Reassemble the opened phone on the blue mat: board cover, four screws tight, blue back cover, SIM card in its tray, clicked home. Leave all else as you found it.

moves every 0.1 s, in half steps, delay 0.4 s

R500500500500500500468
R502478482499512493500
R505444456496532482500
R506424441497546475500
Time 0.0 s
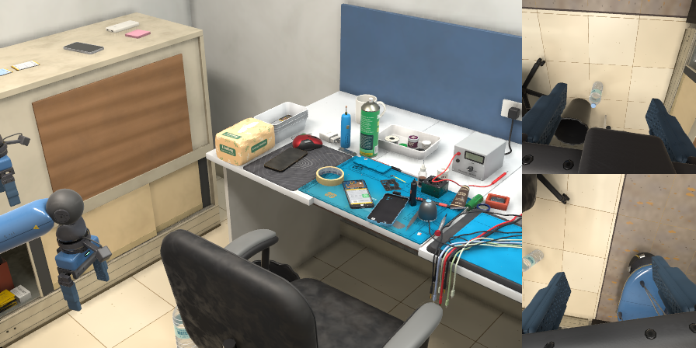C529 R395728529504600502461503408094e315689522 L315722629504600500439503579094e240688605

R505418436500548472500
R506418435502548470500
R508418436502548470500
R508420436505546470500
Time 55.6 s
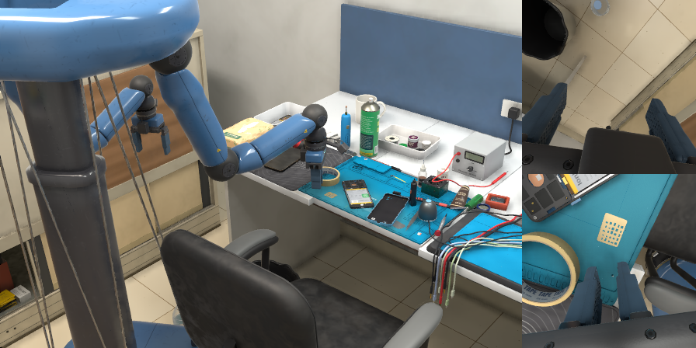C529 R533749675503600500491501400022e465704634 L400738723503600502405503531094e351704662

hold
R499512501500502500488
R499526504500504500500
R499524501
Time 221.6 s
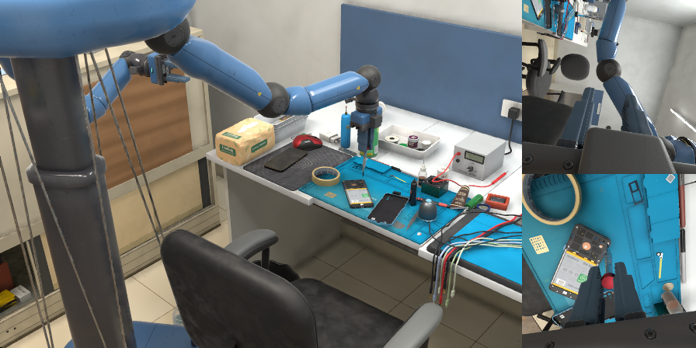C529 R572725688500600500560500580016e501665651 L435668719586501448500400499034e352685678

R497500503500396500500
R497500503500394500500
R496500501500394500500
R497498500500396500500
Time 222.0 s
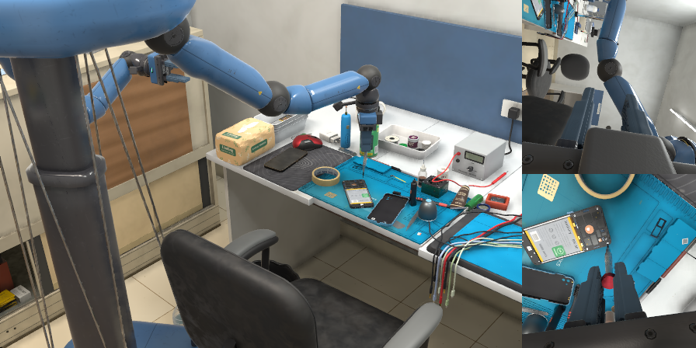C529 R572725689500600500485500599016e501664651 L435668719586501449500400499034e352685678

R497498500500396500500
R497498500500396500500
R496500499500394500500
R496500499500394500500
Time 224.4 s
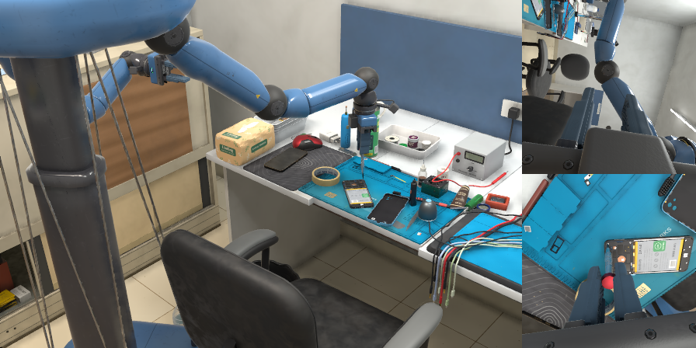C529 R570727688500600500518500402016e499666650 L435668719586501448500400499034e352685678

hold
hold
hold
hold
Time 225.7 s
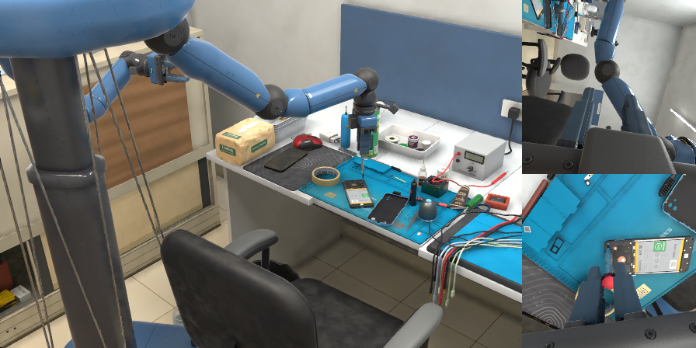C529 R570727688500600500518500402016e499667650 L435668719586501449500400499034e352685678

R499508501500592500500
R500508503499592501500
R500508503499592501500
R500508500500586500500
R499508499500554500500
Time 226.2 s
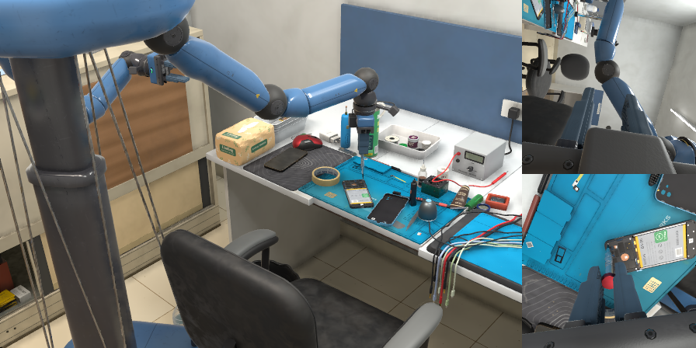C529 R570727688500600501481501402016e499667650 L435668719586501449500400499034e352685678

R500508500499520501500
hold
hold
hold
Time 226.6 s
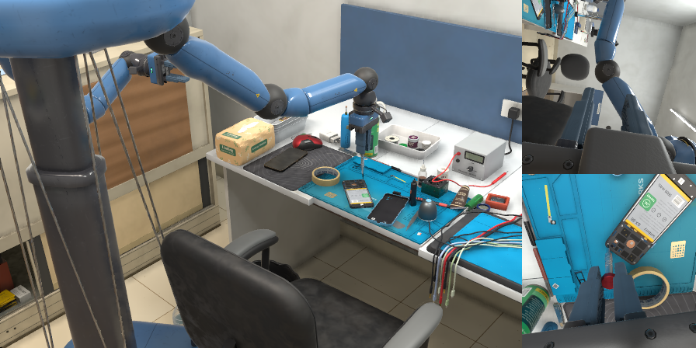C529 R570727689500600501427501432016e499667651 L435668719586501449500400499034e352685678

R499508499500546500500
R500508500500592500500
R503508500499608501500
R503508500499610501500
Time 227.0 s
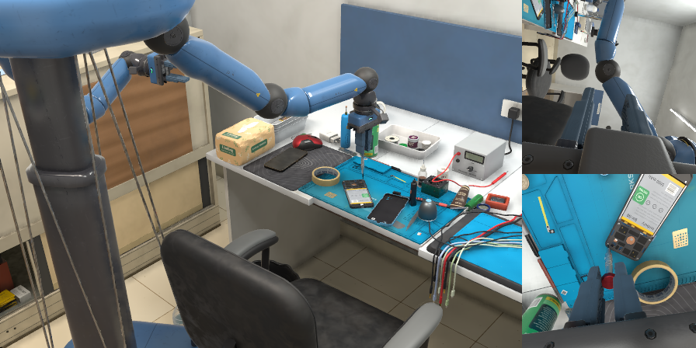C529 R570727689500600500424500435016e500666651 L435668719586501449500400499034e352685678

R501508499499610501500
R501508499499610501500
R501508499499610501500
R501508496500610503500
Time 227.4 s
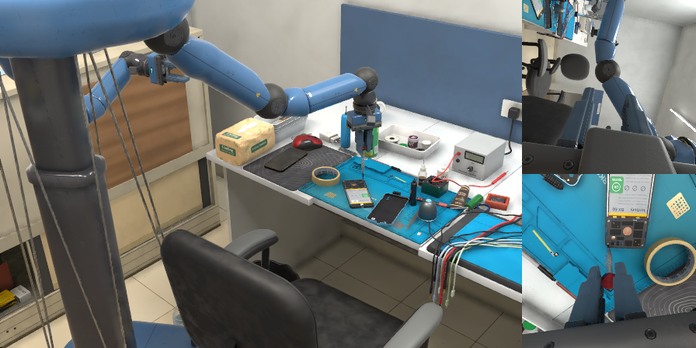C529 R570727689500600501400500494016e500666651 L435668719586501449500400499034e352685678

R500508494501610501500
R500508497499610501500
R499508496499610501500
R500508494500610503500
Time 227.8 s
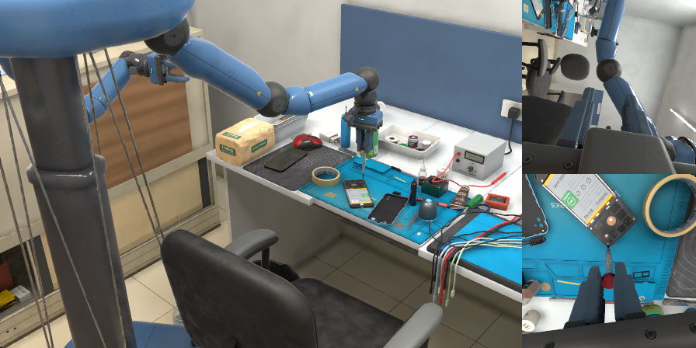C529 R571727689501600500428500569016e501665651 L435668719586501448500400499034e352685678

R497508494501610501500
R497508497499610501500
R496508499499608501500
R496508496501610501500
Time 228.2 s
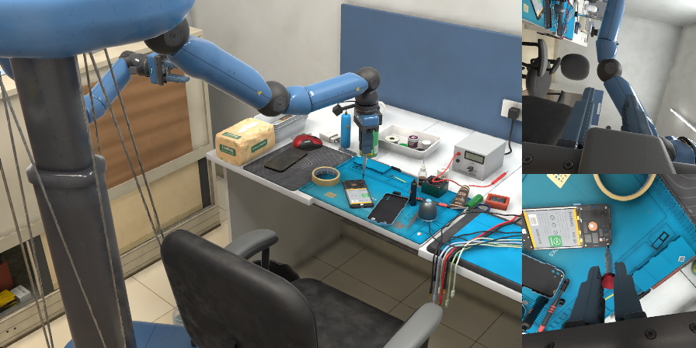C529 R572727688501600500502500600016e501665651 L435668719586501448500400499034e352685678

R496508496501610501500
R497506497500610503500
R494506500499610501500
R494508500500610500500
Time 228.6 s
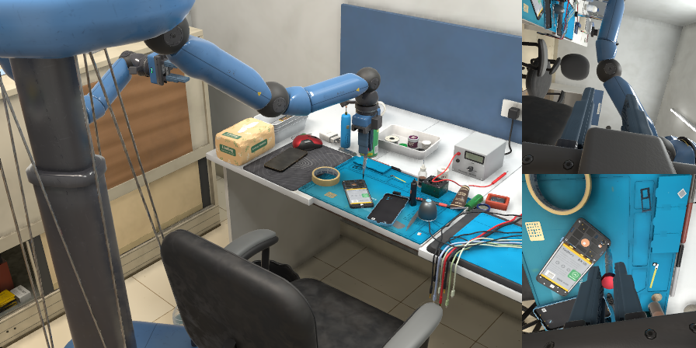C529 R571727688501600500575500567016e500666651 L435668719586501448500400499034e352685678

R494506500500610500500
R496506499501602501500
R497498500501564501500
R497490500500516500500
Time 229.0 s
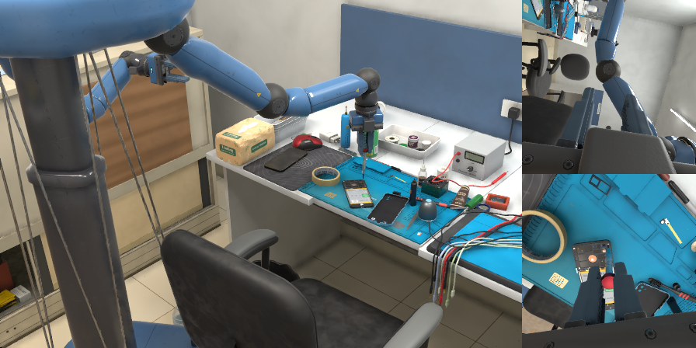C529 R571727687501600500600499490016e500666650 L435668719586501449500400499034e352685678

R501488499500460500500
R503494500499416501500
R503496500500398500500
R501498501500396500500
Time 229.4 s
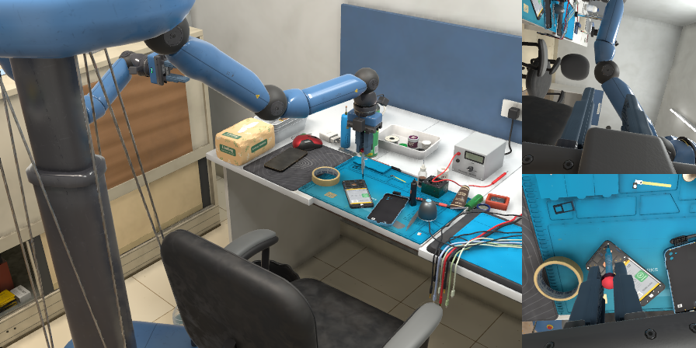C529 R570726687500600501578500437016e499667650 L435668719586501449500400499034e352685678

R503500500500396500500
R504500501500396500500
R503498503500396500500
R500498503500396500500
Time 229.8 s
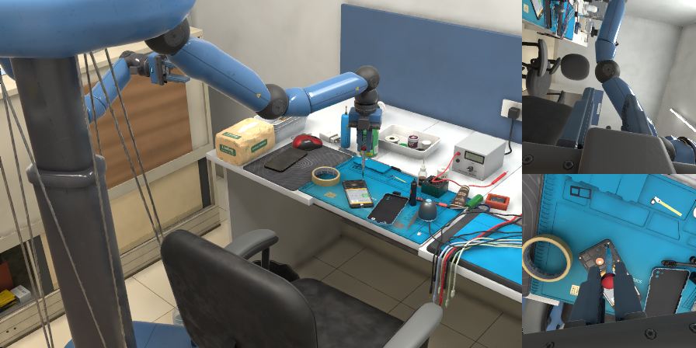C529 R571725687500600500600500494016e500666650 L435668719586501449500400499034e352685678

R500500503500394500500
R500500503500396500500
R500498503500396500500
R500498503500396500500
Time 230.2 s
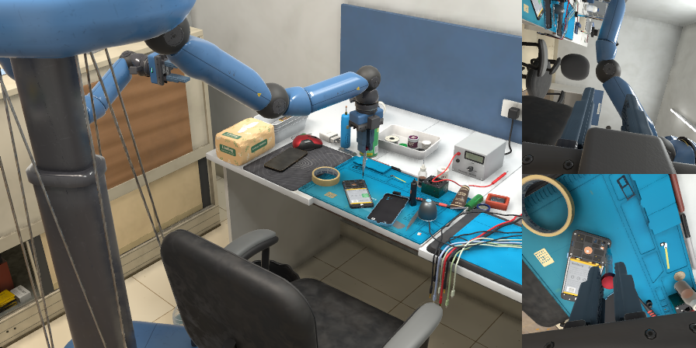C529 R571725688500600500575500567016e500665651 L435668719586501448500400499034e352685678

R499500501500396500500
R499500501500394500500
R499500501500394500500
R497498503500396500500
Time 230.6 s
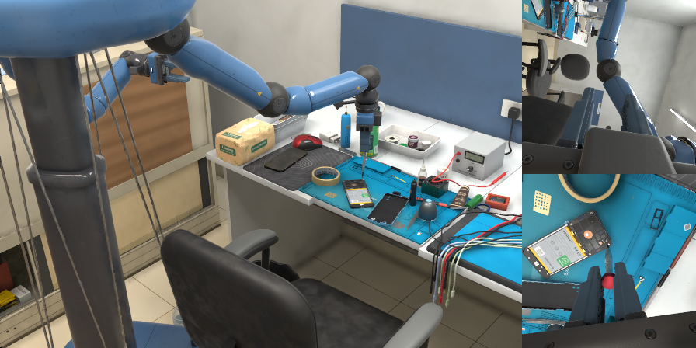C529 R571725688500600500504500600016e501665651 L435668719586501449500400499034e352685678

R496498501500396500500
R496500499500396500500
R496500499500394500500
R497498500500394500500
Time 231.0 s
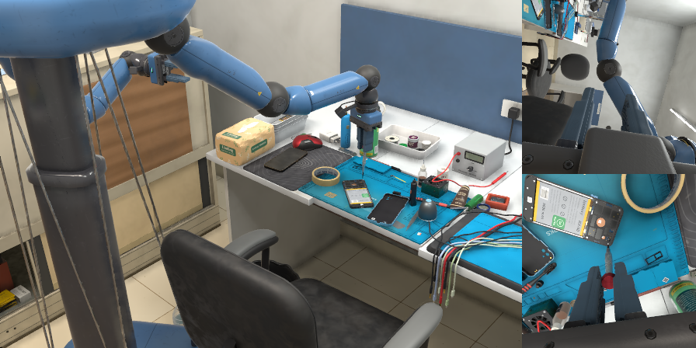C529 R571725689500600500431500573016e500665651 L435668719586501448500400499034e352685678

R499498499500396500500
R499500499500396500500
R497500497500396500500
R497498497500394500500
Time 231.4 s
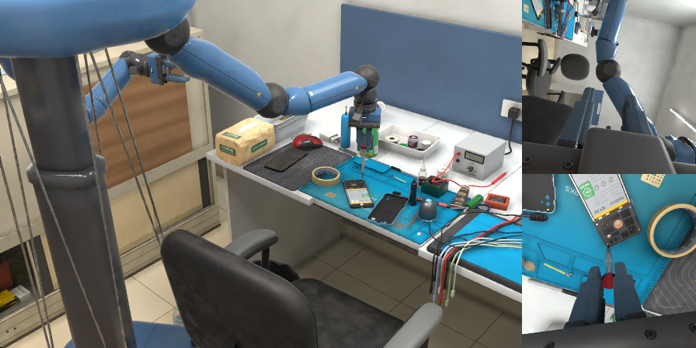C529 R570725689500600500400500502016e500666651 L435668719586501448500400499034e352685678

R499498496500396500500
R500500497500396500500
R500500497500394500500
R499500496501402499500
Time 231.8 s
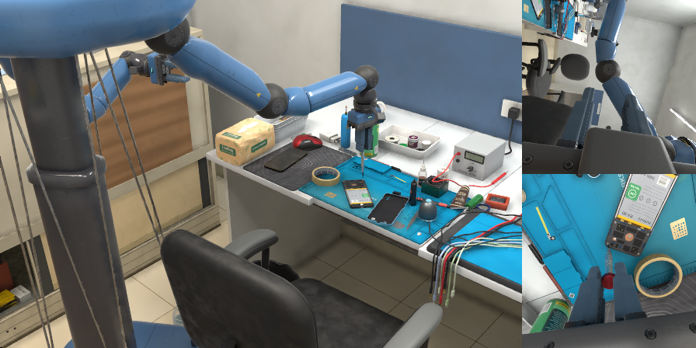C529 R570725689500600500429500430016e499666651 L435668719586501448500400499034e352685678

R499500496501440499500
R499500499500480500500
R500498500
hold
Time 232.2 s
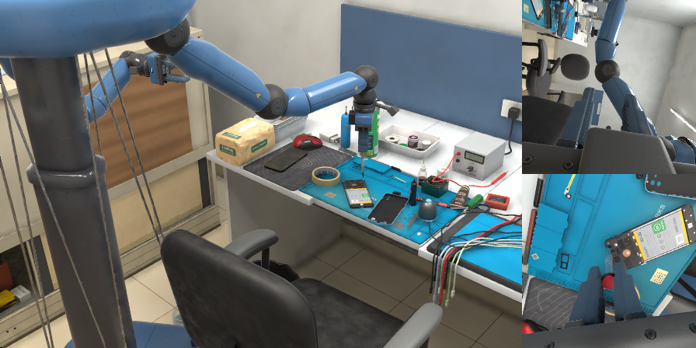C529 R570725688500600500500500400016e499667650 L435668719586501449500400499034e352685678

R500500500500500500500
R501502501
R501506501
R500510500
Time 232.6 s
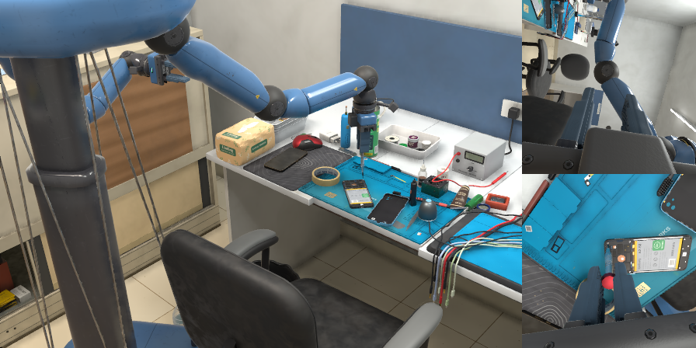C529 R570725688500600500518500402016e499667650 L435668719586501449500400499034e352685678

R500512500500506500500
R501508501500542500500
R500508503500582500500
R500508503500598500500
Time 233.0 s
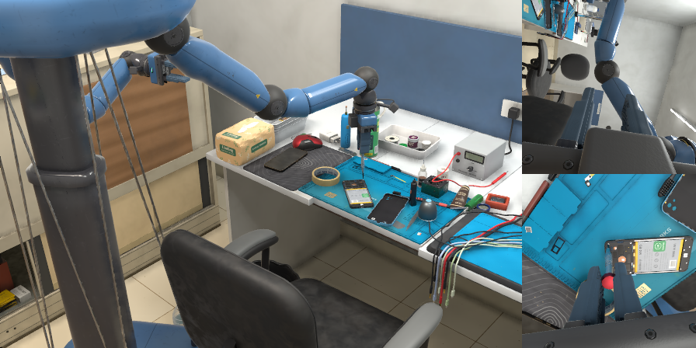C529 R570727688500600500518500402016e499667650 L435668719586501449500400499034e352685678

R500508503500602500500
R500508503500602500500
R501508501500602500500
R501508501500602500500
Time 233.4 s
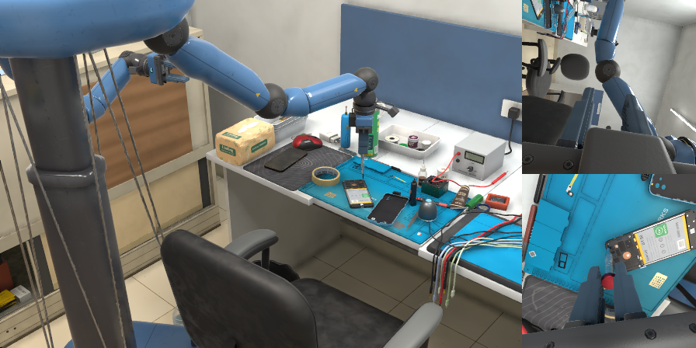C529 R570727688500600500468500405016e500666651 L435668719586501449500400499034e352685678

R501508501500602500500
R501508501500602500500
R501508499501602501500
R503508497501604501500
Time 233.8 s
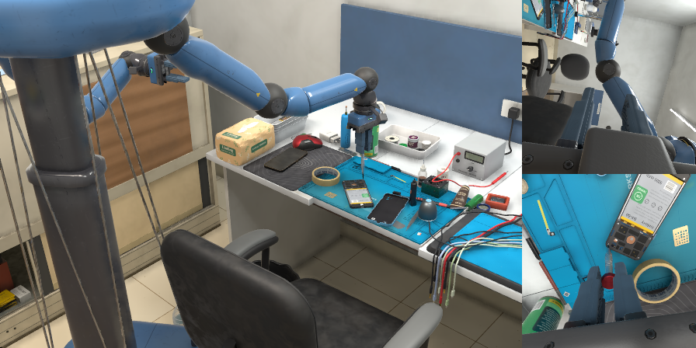C529 R570727689500600500411500454016e500666651 L435668719586501449500400499034e352685678

R503508497501604501500
R503508500499602501500
R503508500499602501500
R500508497500604500500
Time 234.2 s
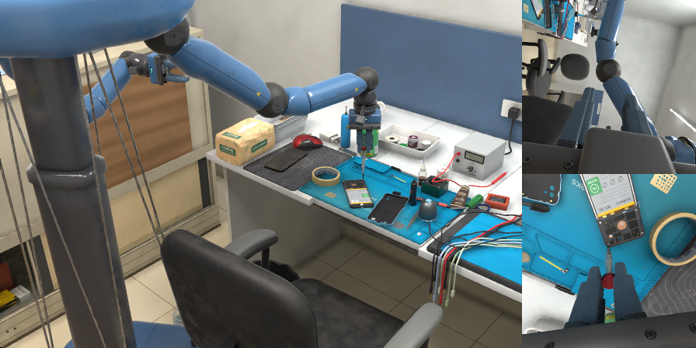C529 R571727689500600501404500529016e500665651 L435668719586501448500400499034e352685678

R500508497500604500500
R500508497501602501500
R500508497501602501500
R499508496501602501500
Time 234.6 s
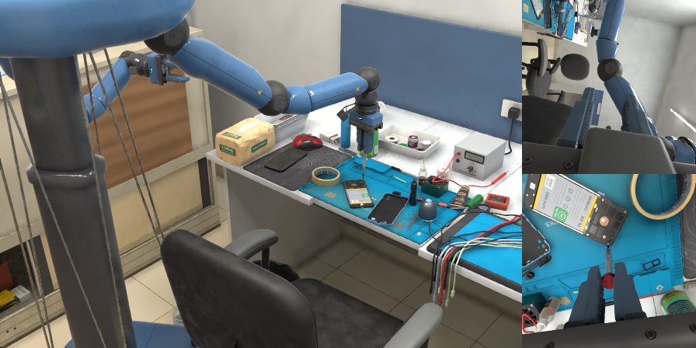C529 R571727689501600500452500588016e501665651 L435668719586501448500400499034e352685678

R497508497500604500500
R497508497500604500500
R497506497501596501500
R497498497501560501500
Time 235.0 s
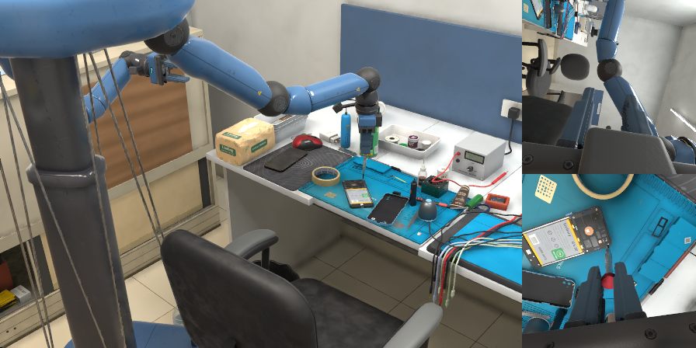C529 R572727688500600500526500597016e501665651 L435668719586501448500400499034e352685678

R499490499
R500488500
R500492500
hold
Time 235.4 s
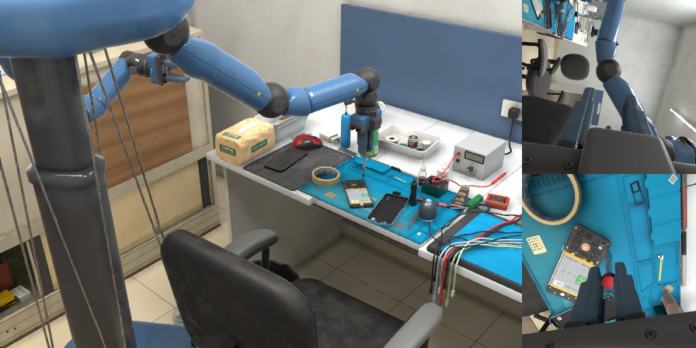C529 R571727688500600500578500562016e500666651 L435668719586501449500400499034e352685678

hold
hold
R500504500
R500508500
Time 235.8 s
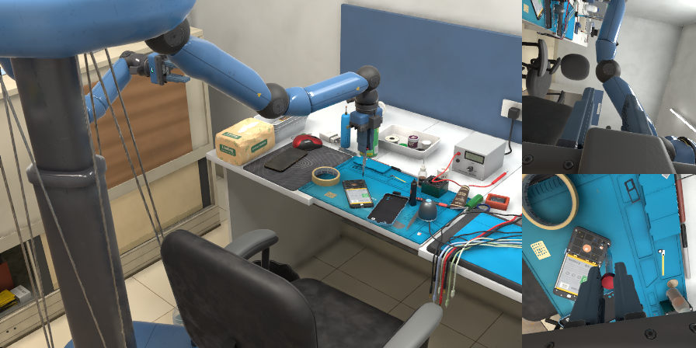C529 R571725688500600500579500561016e500666651 L435668719586501449500400499034e352685678

R500512500
R501514499500508500500
R499510499500544500500
R499510499500582500500
R497510500500600500500
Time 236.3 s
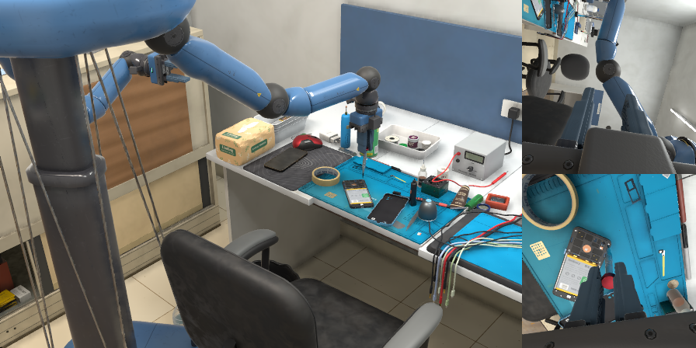C529 R571727688500600500579500561016e500665651 L435668719586501448500400499034e352685678

R496508499500598500500
R497500497501562501500
R499490499501522501500
R500488500
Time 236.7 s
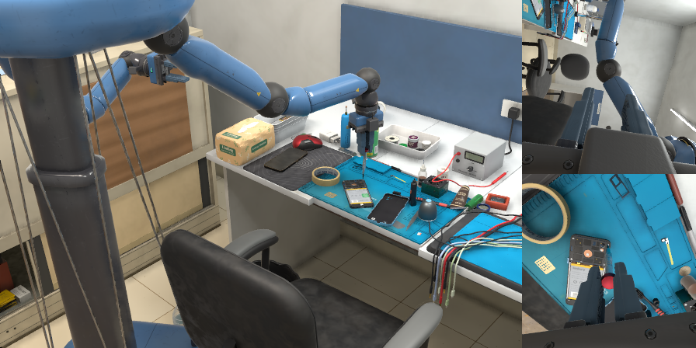C529 R571727688500600500597500524016e500665651 L435668719586501449500400499034e352685678

R499494499
hold
hold
hold
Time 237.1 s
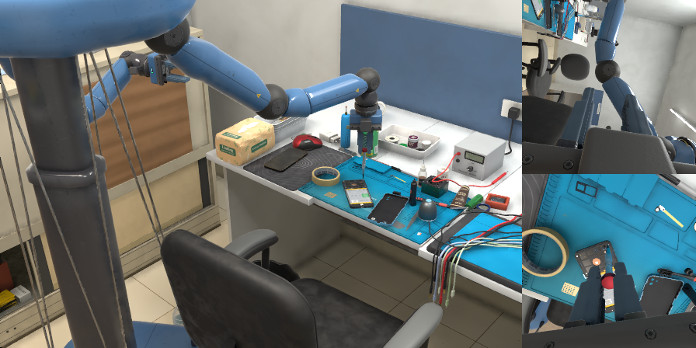C529 R571726687500600501599500487016e500666650 L435668719586501449500400499034e352685678

hold
R506482486500504500500
R510470465503510497500
R515478441506516494500
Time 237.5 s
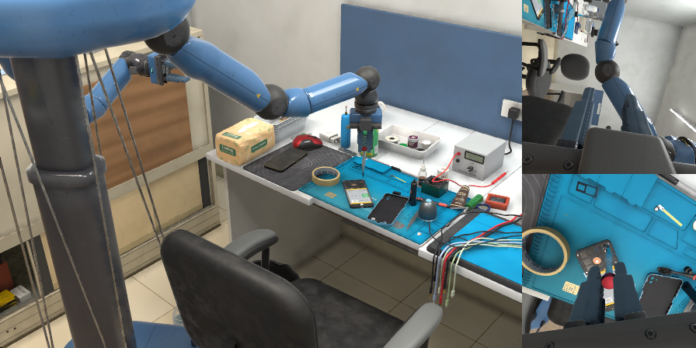C529 R571726687500600501599500487016e500666650 L435668719586501449500400499034e352685678

R519496420507520493500
R522502411509522492500
R525502411509522492500
R525502414507522493500
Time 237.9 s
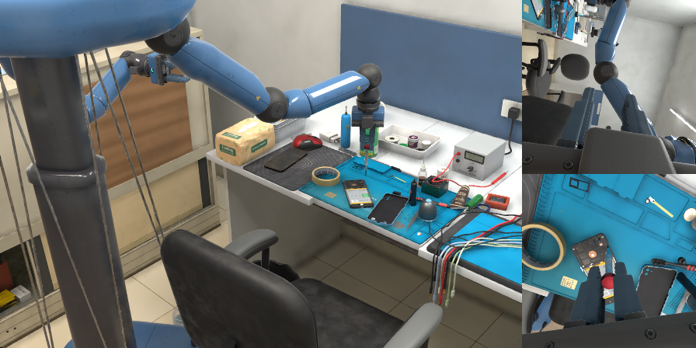C529 R573722680502600503598498480016e499669646 L435668719586501448500400499034e352685678

R526502413509524494500
R522502411510524493500
R522502411510522493500
R522502411510522493500
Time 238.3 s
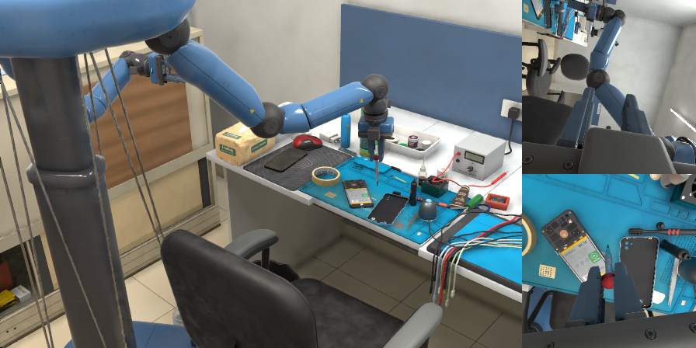C529 R578722661509599508593494464016e497675635 L435668719586501448500400499034e352685678

R523502413510522493500
R525502411511522494500
R525502411511522494500
R522500414511522494500
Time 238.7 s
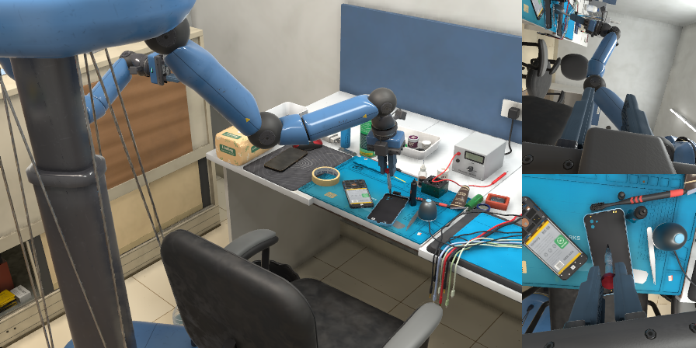C529 R583723641516598514585494447016e496677625 L435668719586501448500400499034e352685678

R523500413513522496500
R523504413513522496500
R521508421511520494500
R513520451506512497500
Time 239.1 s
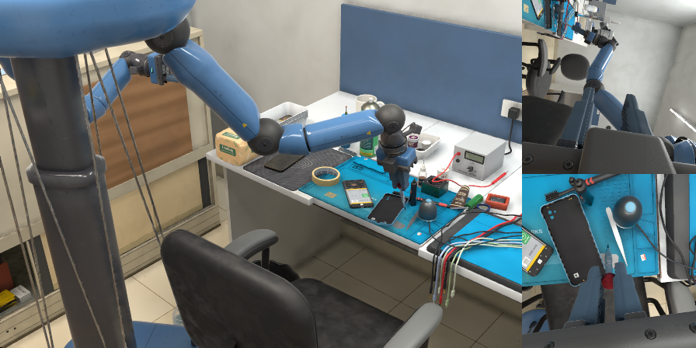C529 R589723622523595519574496433016e496677615 L435668719586501449500400499034e352685678

R504530482
R500522497500500500500
hold
hold
